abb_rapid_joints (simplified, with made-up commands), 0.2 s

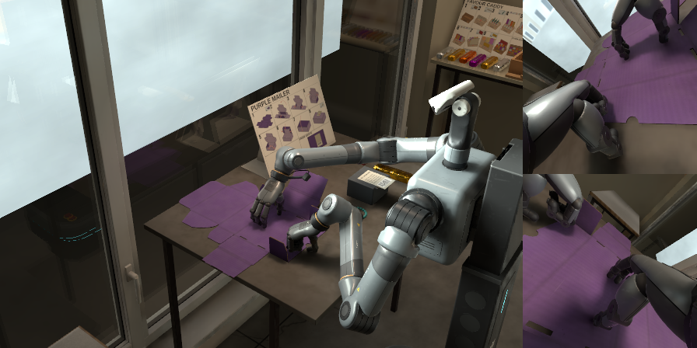R joints 64 23 -56 72 84 -61 -35, 614 81 18, 1 1 -100, 8 100 1, 73, tips 16 0 123, 28 90 125, 6 89 124, -17 92 121. L joints 5 30 -42 131 -11 -104 74, 442 158 4, 1 0 -100, -87 -49 -1, 11, tips 17 -15 108, 25 -42 64, 6 -44 75, -13 -40 67. Torso joints 577. Camera -403 1477 1263, 51 -68 -53, -80 -60 0
T_ROB_R: MoveAbsJ [63.6,22.5,-56.5,71.7,84.4,-61.4,-35.4], v10, fine, tool0;
T_ROB_R: g_MoveTo 73.1;
T_ROB_R: Set_thumb [16.1,0.1,123.0];
T_ROB_R: Set_index [27.5,90.3,124.6];
T_ROB_R: Set_middle [5.6,89.1,123.9];
T_ROB_R: Set_ring [-16.6,91.7,121.2];
T_ROB_L: MoveAbsJ [5.3,30.2,-42.1,130.6,-11.4,-104.0,74.3], v10, fine, tool0;
T_ROB_L: g_MoveTo 11.4;
T_ROB_L: Set_thumb [17.3,-15.1,107.7];
T_ROB_L: Set_index [24.7,-42.2,64.1];
T_ROB_L: Set_middle [5.6,-43.8,75.1];
T_ROB_L: Set_ring [-13.1,-40.3,66.6];
Set_torso [576.8];

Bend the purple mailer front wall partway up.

T_ROB_R: MoveAbsJ [63.0,21.3,-57.4,69.1,84.4,-60.9,-37.0], v60, fine, tool0;
T_ROB_R: g_MoveTo 71.4;
T_ROB_R: Set_thumb [17.3,3.7,124.0];
T_ROB_R: Set_index [27.5,90.9,124.7];
T_ROB_R: Set_middle [5.6,90.4,124.8];
T_ROB_R: Set_ring [-16.9,91.8,121.2];
T_ROB_L: MoveAbsJ [5.6,30.0,-41.8,130.1,-10.9,-103.8,74.2], v10, fine, tool0;
T_ROB_L: g_MoveTo 10.9;
T_ROB_L: Set_thumb [17.4,-15.0,107.6];
T_ROB_L: Set_index [24.5,-42.2,64.0];
T_ROB_L: Set_middle [5.6,-44.3,74.9];
T_ROB_L: Set_ring [-13.1,-40.3,67.3];
Set_torso [575.7];
